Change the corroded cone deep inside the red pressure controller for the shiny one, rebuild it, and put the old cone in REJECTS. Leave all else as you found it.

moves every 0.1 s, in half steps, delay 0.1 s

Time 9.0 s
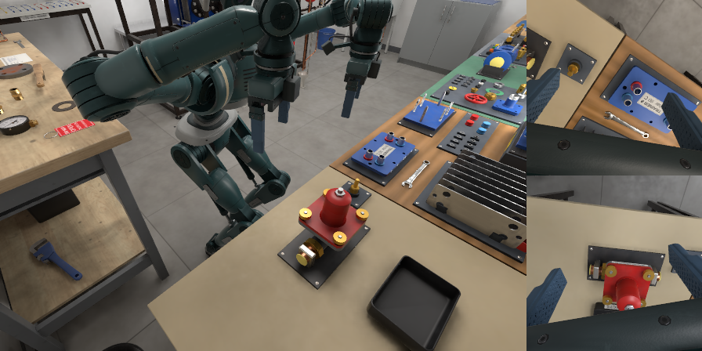C542 R504576363499600499544501590110e435548351 L558587412499600499543501590110e565543487

hold
R506500496500516500500 L500500517
R514498486500542500460e514508493 L499500545
R520498482500572500460e524516488 L503500574
R520498482500594500460e523508492 L503500596
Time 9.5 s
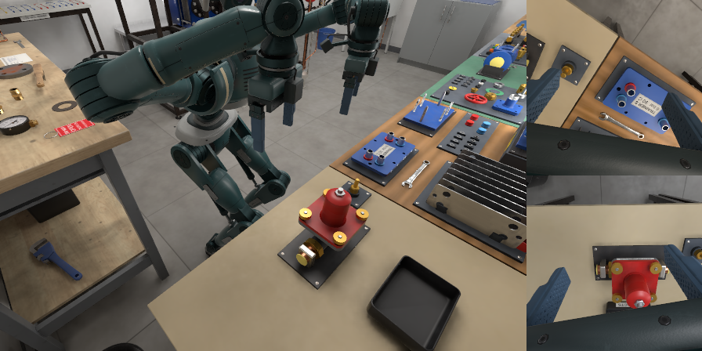C542 R505576362499600499560501580097e436548351 L558587418499600499543501590110e567543491

R520498482500606500460 L501500595
R519496484500610500460 L499498579
R518498481500610500460 L500500549
R518498481500612500500
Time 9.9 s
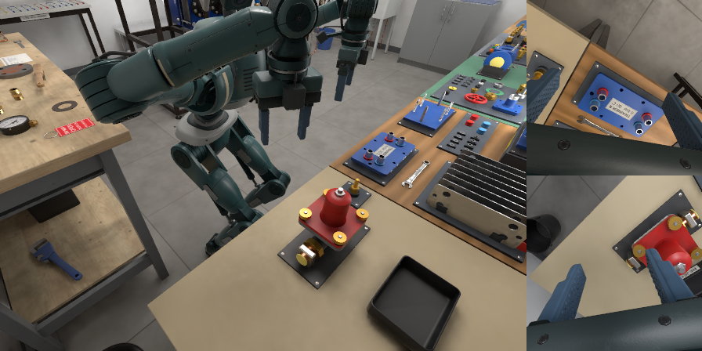C542 R509576358499600500599501516061e440548350 L559587436499600499543501590110e573542508

R520500482500610500500
R520500482500610500500
R520498482498610499500
R519498484498610499500
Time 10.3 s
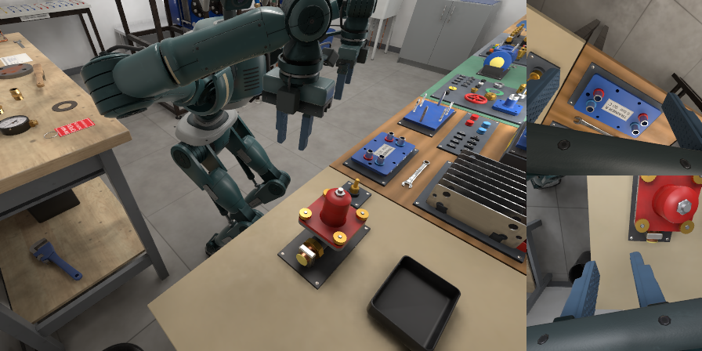C542 R514575354499600500580501441034e443546350 L559587437499600499543501590110e574542511

R517502483500610500500
R518506481501610498500 L500500500
R517508483500612500500
R517510485500610500500
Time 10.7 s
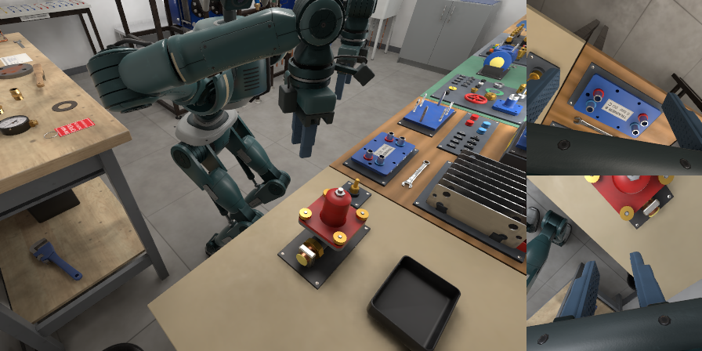C542 R517576351500600500514500401034e446544351 L559587437499600500543501590110e574542511

R517514485500610500500
R514516486500610500500
R513518490500610500500
R510520491500612500500e507510494
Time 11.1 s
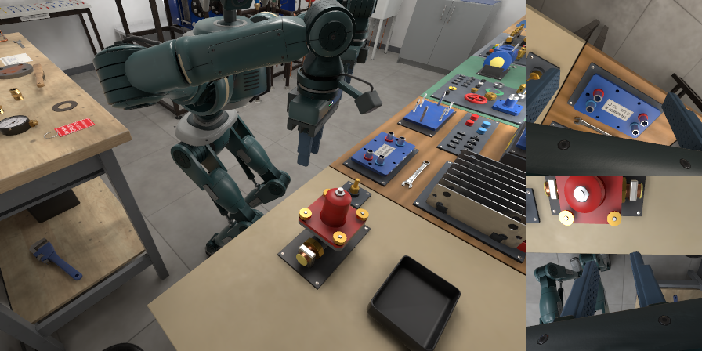C542 R521579348499600500439500421034e448543351 L559587437499600500543501590110e574542511

R509522493500610500500e506516491
R507524492500610500500e504510495
R507526494500610500500
R504524495500610500500e500514496
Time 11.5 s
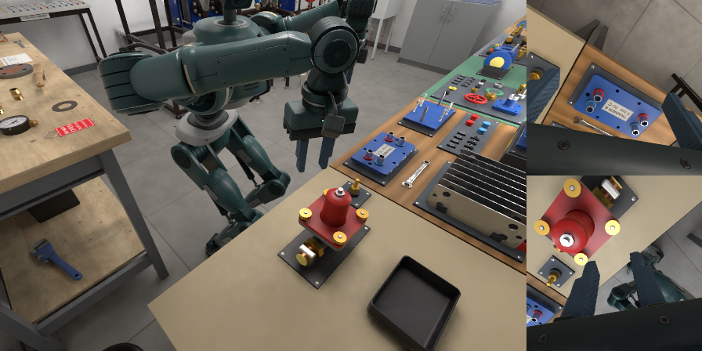C542 R522584346499600500401499488034e450545350 L559587437499600500543501590110e574542511

R503524497500612500500
R503526497500612500500 L500500500
R503526499500610500500
R501526498500610500500
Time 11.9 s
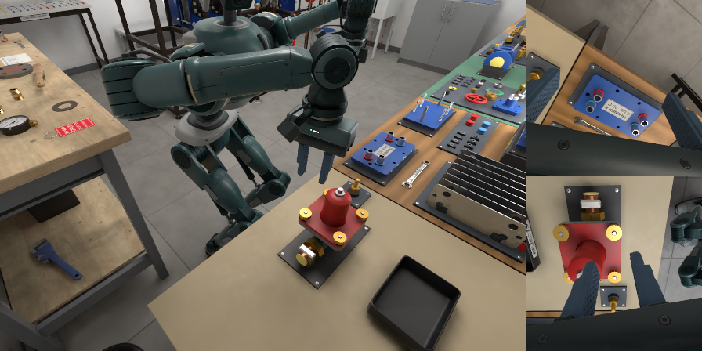C542 R523589345500600500422500563034e450547349 L559587437499600500543501590110e574542511

R501526498501602498500
R500526500503588499500
R500518500502560501500
R500510500500528500500
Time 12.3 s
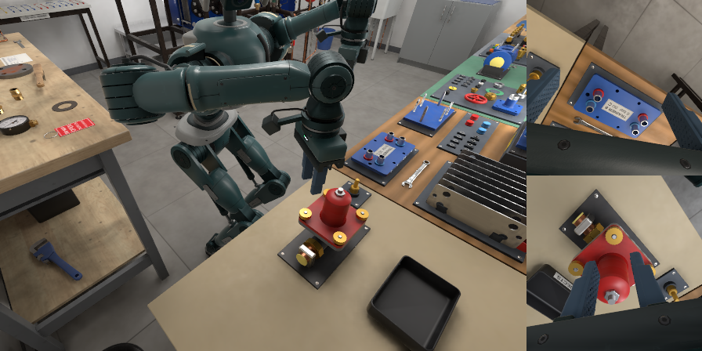C542 R523594345500600500479500598034e449548349 L559587437499600500543501590110e574542511

hold
R500500500500500500500
hold
hold
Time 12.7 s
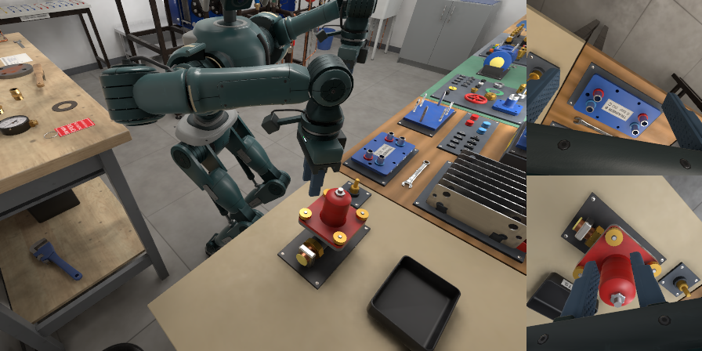C542 R524595345500600500486500599034e449549349 L559587437499600500543501590110e574542511

R498516499500496500500
R497540501500492500500e497528490
R496564500500490500500e496538488
R498578499500492500500e494538489
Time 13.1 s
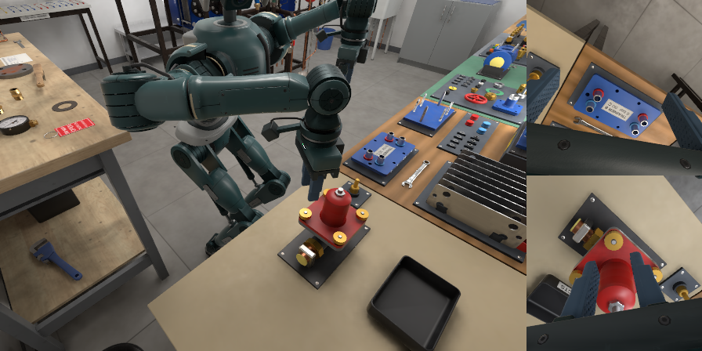C542 R523600345500600500482500598034e449551348 L559587437499600499543501590110e574542511

R500576500500494500500e497536490
R499566502e498530493
R500542500
R500522500500500500466
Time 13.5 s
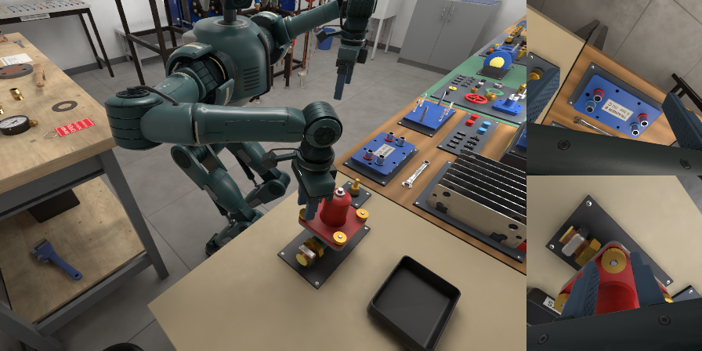C542 R523615345499600500479500598034e448558346 L559587437499600500543501590110e574542511

R500506500
hold
hold
hold
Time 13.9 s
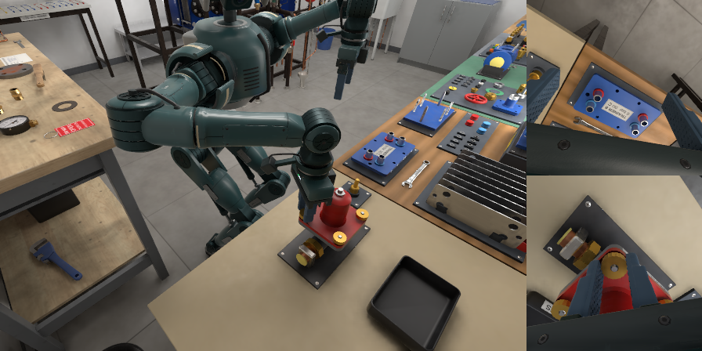C542 R523617345500600500479500598026e448559346 L559587437499600500543501590110e574542511

R499500502500470500500
R499500502500424500500
R499500502500392500500
R499500502500382500500
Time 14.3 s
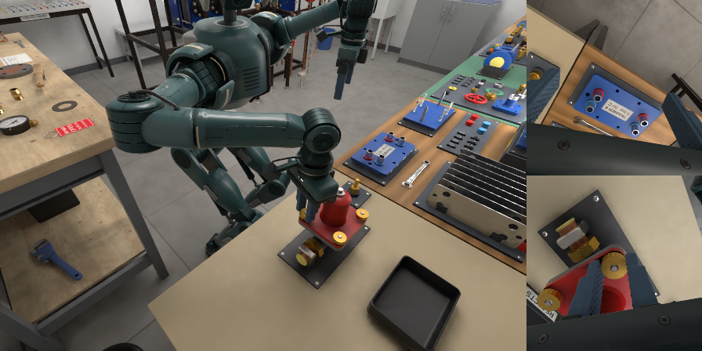C542 R523617345500600500447500585026e448560346 L559587437499600500543501590110e574542511

R499500502498380499500e500500500
R499500502498378499500
R499500502498380499500
R497500501501380498500
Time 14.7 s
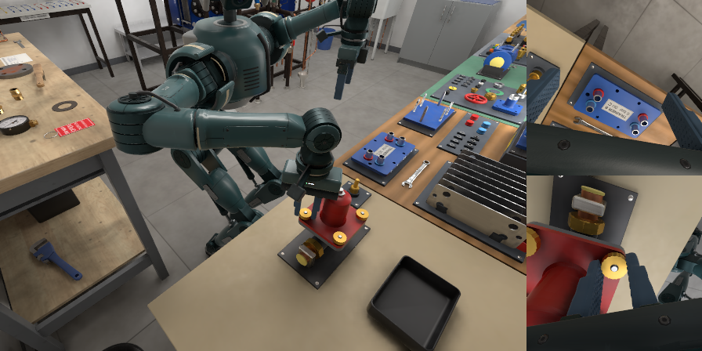C542 R523617345500600499401500517026e449560345 L559587437499600500543501590110e574542511

R497500501501380498500e496502500
R497500503500378500500
R497500503500380500500
R497500503500380500500
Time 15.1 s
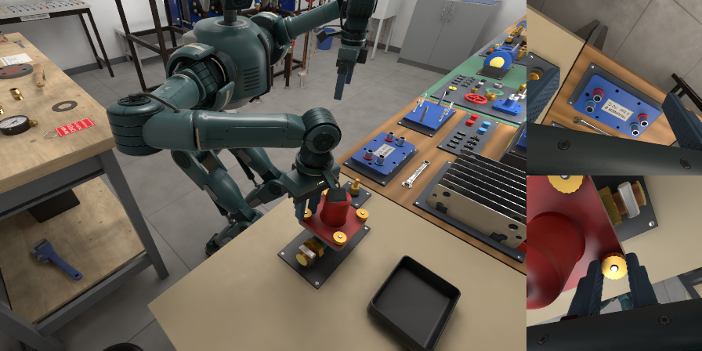C542 R524617345500600500423500437026e448561345 L559587437499600500543501590110e574542511

R497500501500380500500e500500500
R497500501500380500500
R496500500498378499500
R496500500498380499500
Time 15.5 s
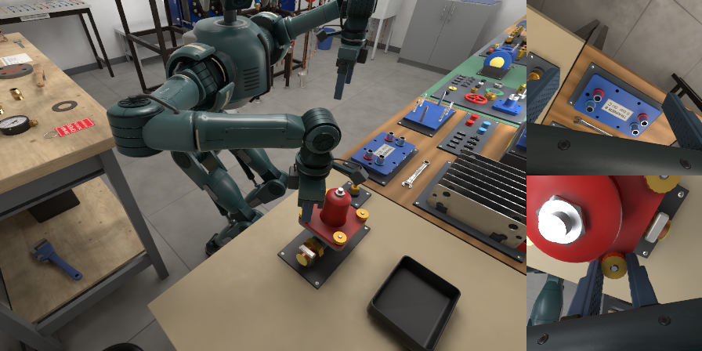C542 R524617345500600500496500400026e448561345 L559587437499600500543501590110e574542511

R496500500497380501500e500498500
R496500500497380501500
R496500500497380501500
R496500500497380501500
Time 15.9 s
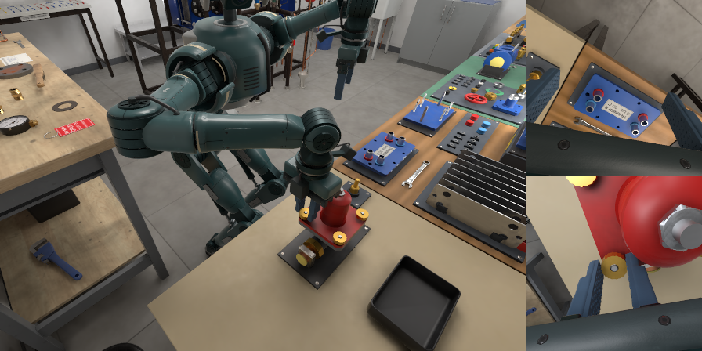C542 R524616345500600501580500439026e448562345 L559587437499600500543501590110e574542511

R496500499498380499500
R498500499498380499500e497496501
R498500499498380499500
R498500499498380499500
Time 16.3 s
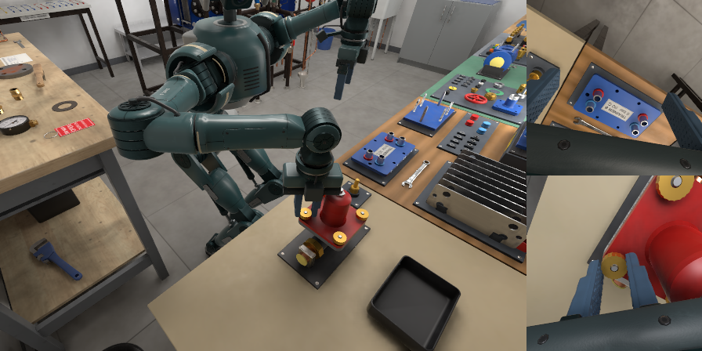C542 R523616345500600500600500510026e448563345 L559587437499600500543501590110e574542511

R498500499498382499500
R498500499500380500500
R498500499500380500500e500500500
R498500499500382500500
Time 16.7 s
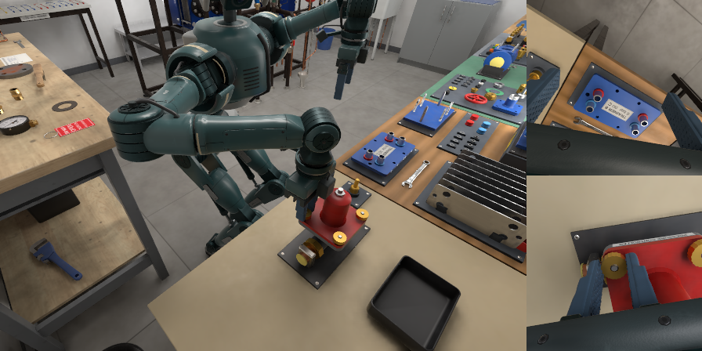C542 R523616345500600500558500582026e448564345 L559587437499600499543501590110e574542511

R498500499498410499500
R500500500500456500500
R500500500500488500500
hold
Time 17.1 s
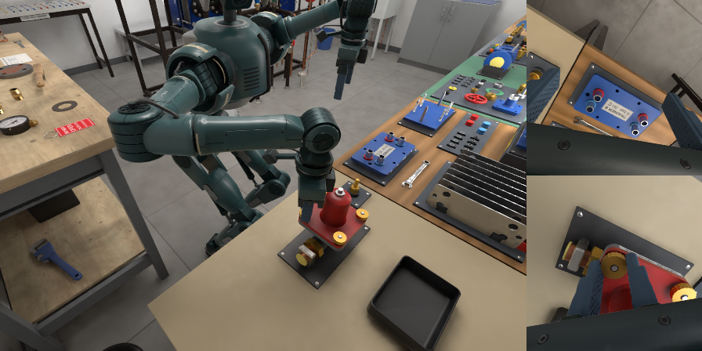C542 R523616345500600500511500599026e448564345 L559587437499600500543501590110e574542511

R500500500500500500510
R500500500500500500508
hold
R500500500500532500500
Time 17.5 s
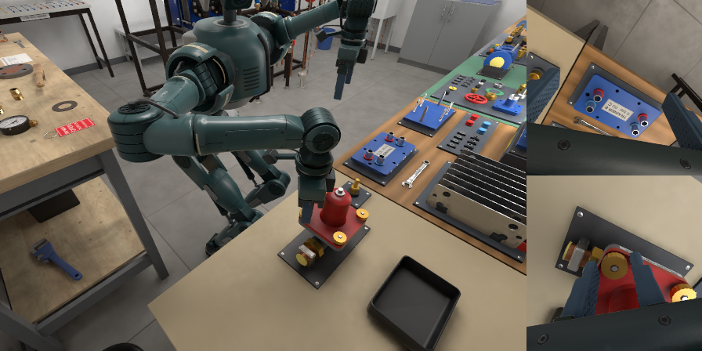C542 R523616345500600500510500599034e448564345 L559587437499600500543501590110e574542511

R500502500500580500500
R500504500500614500500e502494501
R502502501502624501500
R502500501502626501500
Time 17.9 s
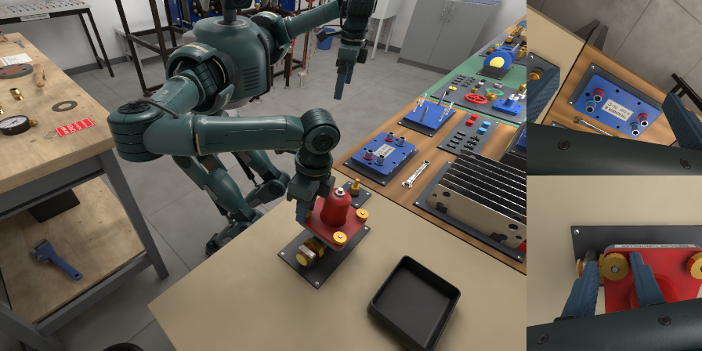C542 R523617345500600500564500577034e448564345 L559587437499600500543501590110e574542511

R500500500502624501500
R500500500500626500500e499492502
R500500500500626500500
R500498500500626500500
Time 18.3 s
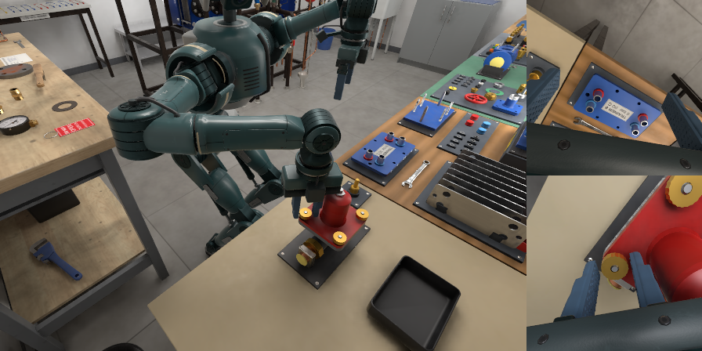C542 R523617345500600500600500498034e448563345 L559587437499600500543501590110e574542511

R500500500502626501500
R500500500502624501500
R500500500502626501500e502494501
R500500500500626500500
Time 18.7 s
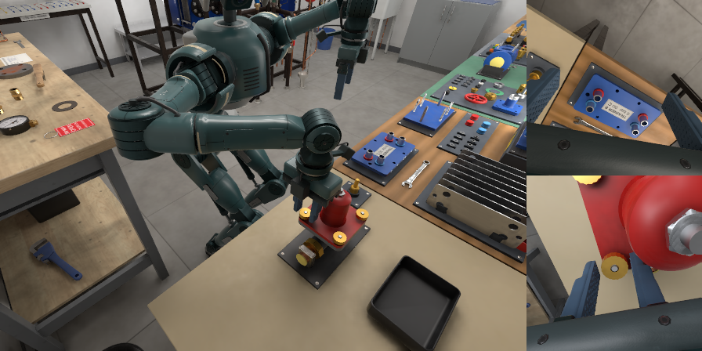C542 R523617345500600500561500421034e448563345 L559587437499600500543501590110e574542511

R501500498500626500500
R500500500500624500500e502496501
R500500500500626500500
R500500500500626500500
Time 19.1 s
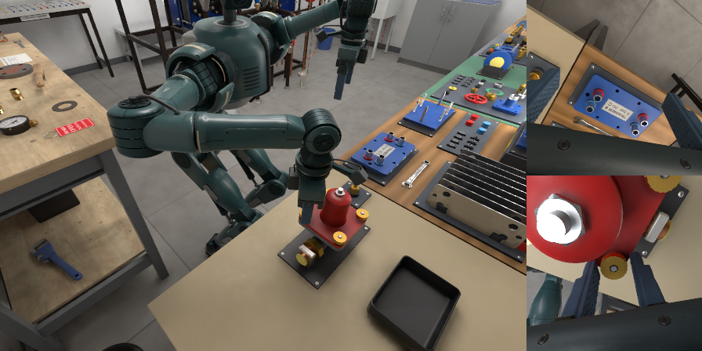C542 R523617345500600500475500403034e448562345 L559587437499600500543501590110e574542511

R500500500502624501500e502496501
R500500500502624501500
R500500500500626500500
R500502500500626500500e502496501
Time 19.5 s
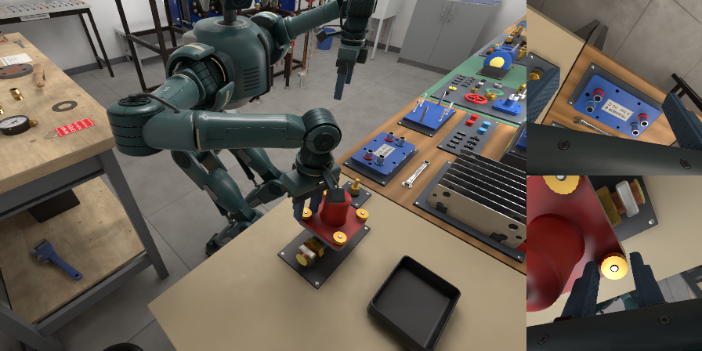C542 R524617345500600500409500459034e448561345 L559587437499600500543501590110e574542511

R500500500502624501466
R500498500502594501500
R500500500500546500500
hold
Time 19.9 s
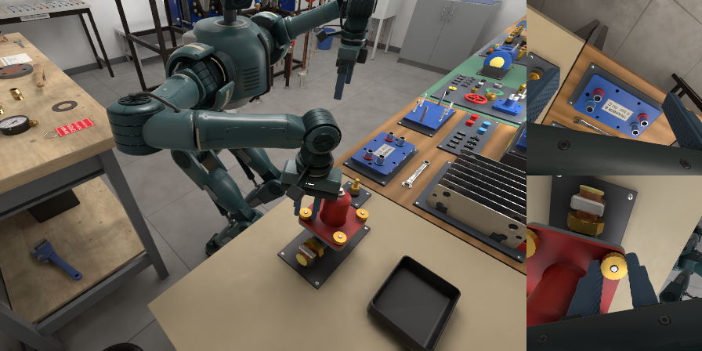C542 R523617345500600500405500532026e448561345 L559587437499600500543501590110e574542511

hold
R500500500500468500500
R500500500500420500500e500498500
R500500500500388500500
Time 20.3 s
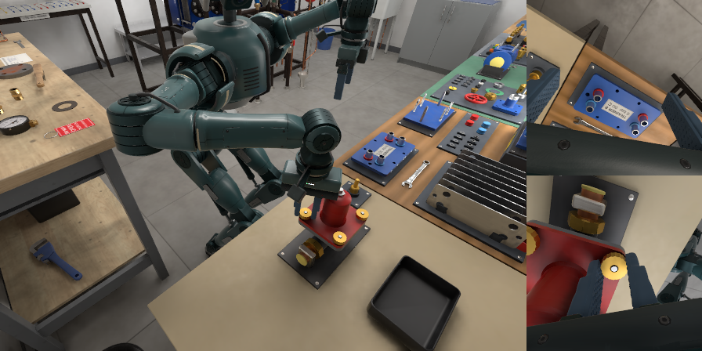C542 R523617345500600500402500518025e448561345 L559587437499600500543501590110e574542511

R500500500498378499500
R500500500498374499500
R500500500498374499500e496500500
R500500500500374500500
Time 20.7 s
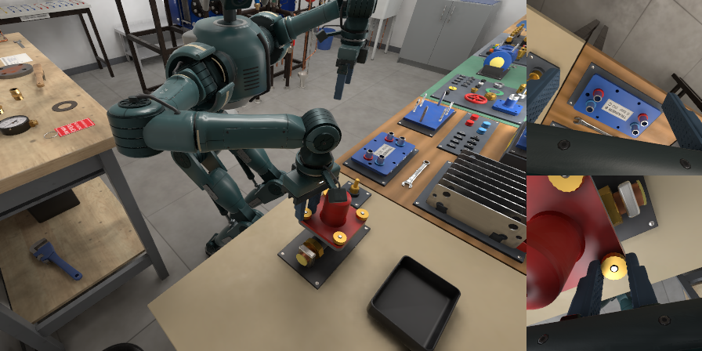C542 R523617345500600500423500436025e448562345 L559587437499600500543501590110e574542511

R500500500500374500500
R500500500498376499500
R500500500498376499500e496500500
R500500500498376499500
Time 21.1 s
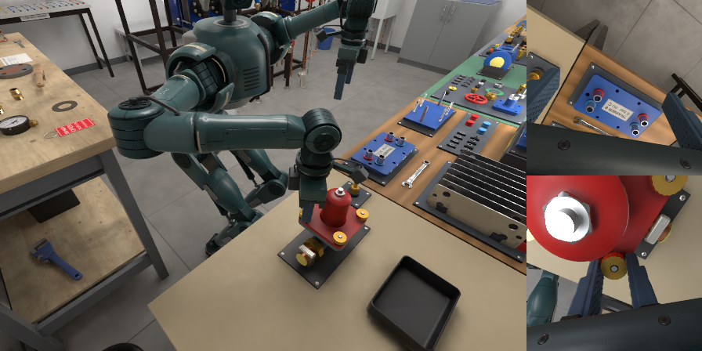C542 R523617345500600500502500400025e449562345 L559587437499600500543501590110e574542511

R500500500498374499500
R500500500498374499500
R500500500499374497500e496498500
R500500500499374497500
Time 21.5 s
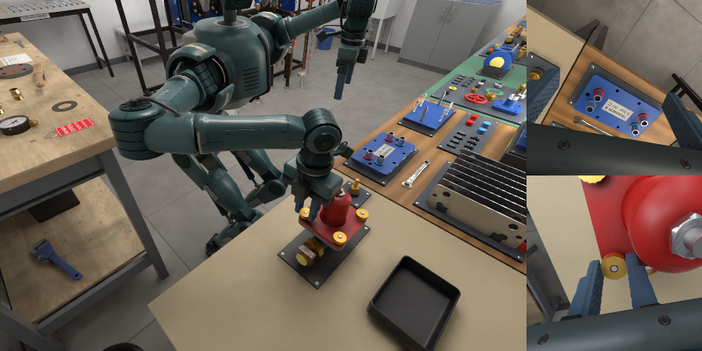C542 R523617345499600500580501439025e449563345 L559587437499600500543501590110e574542511

R500500500498374499500
R500500500498374499500
R500500500499374497500
R500500500501374498500e496500500
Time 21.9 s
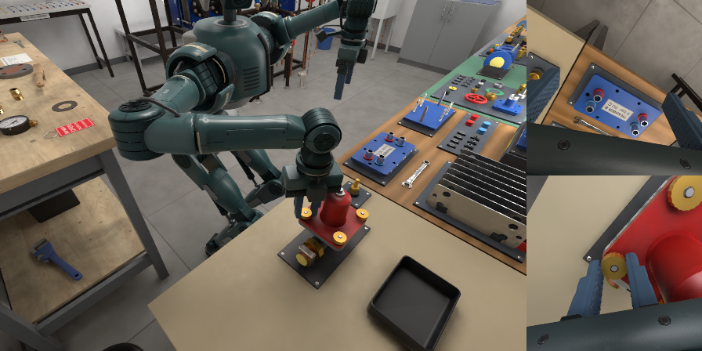C542 R523617345500600500597500525025e449563345 L559587437499600500543501590110e574542511

R500500500500374500500
R500500500498374499500
R500500500498374499500
R500500500500406500500e500498500
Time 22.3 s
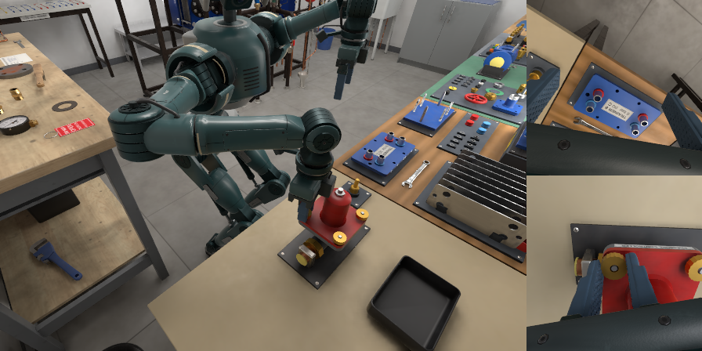C542 R523617345500600500541500591025e448563345 L559587437499600500543501590110e574542511

R500500500500454500500
hold
hold
R500500500500500500510
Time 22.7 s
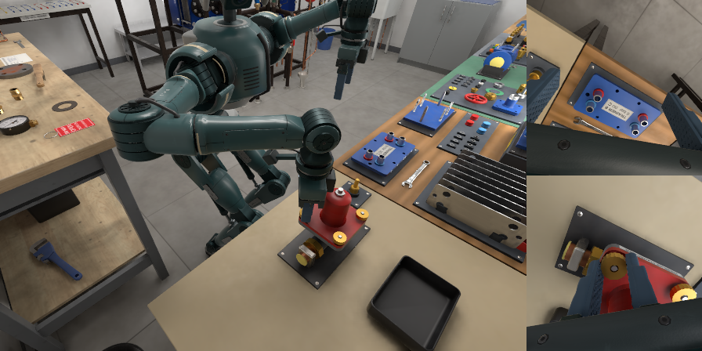C542 R523617345500600500510500599025e448563345 L559587437499600500543501590110e574542511

R500500500500500500508
hold
R500500500500532500500
R500500500500580500500
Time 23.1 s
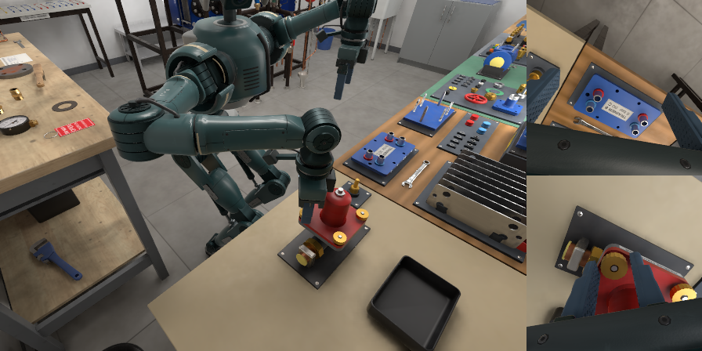C542 R523617345500600500512500599033e448563345 L559587437499600500543501590110e574542511

R500500500500614500500
R500500500502624501500e497494501
R500500500502624501500
R500498500502624501500
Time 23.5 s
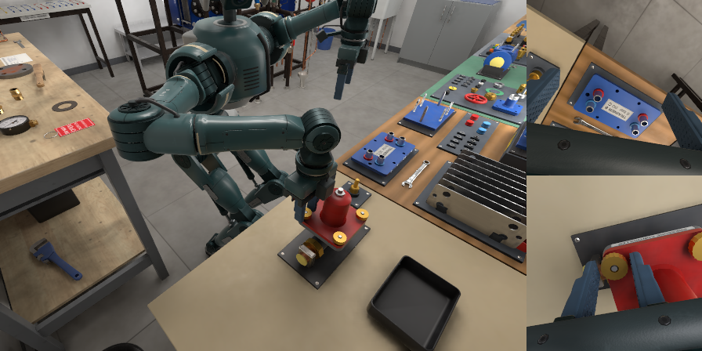C542 R523617345500600500579500561033e448563345 L559587437499600500543501590110e574542511

R500500500500624500500
R500500500500626500500e497494501
R500500500502626501500
R500500500502626501500
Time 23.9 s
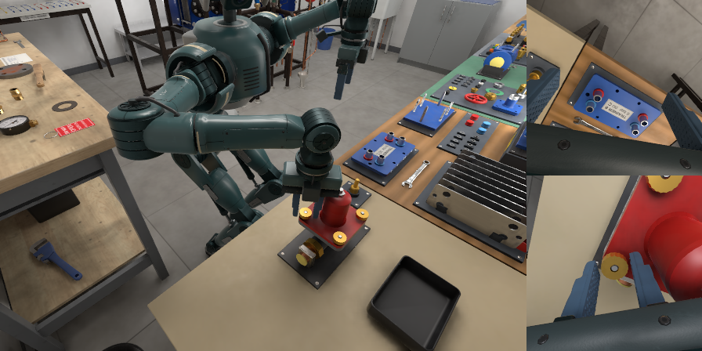C542 R523617345500600500597500476033e448563345 L559587437499600500543501590110e574542511

R500500500502626501500
R500500500500624500500e497494501
R500500500500624500500
R500500500500626500500
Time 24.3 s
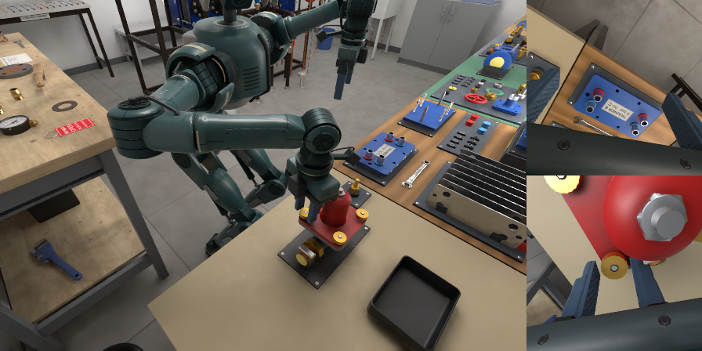C542 R523617345500600500542500409033e448562345 L559587437499600500543501590110e574542511

R500500500502626501500
R500500500502626501500e497494501
R500500500500626500500
R500500500500626500500
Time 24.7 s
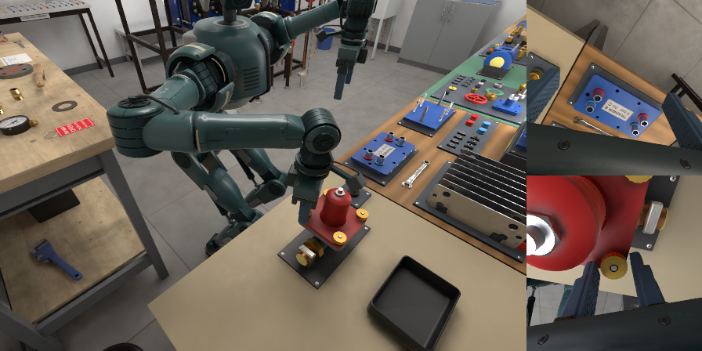C542 R523617345500600500455500411033e448562345 L559587437499600500543501590110e574542511

R500500500502626501500
R500500500502626501500e502494501
R500500500502626501500
R500500500500624500466
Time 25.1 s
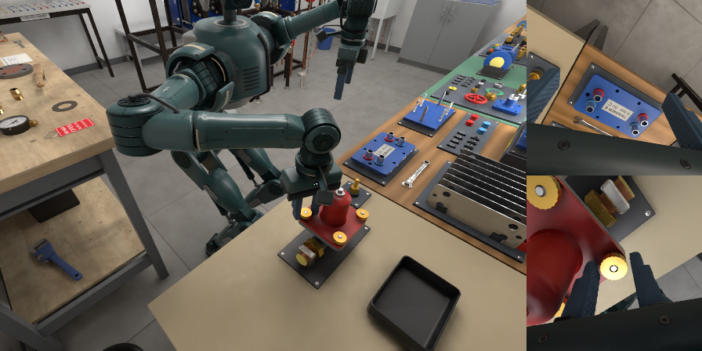C542 R523616345500600500400500491033e448561345 L559587437499600500543501590110e574542511

R500500500500594500500
R500500500500546500500
hold
hold
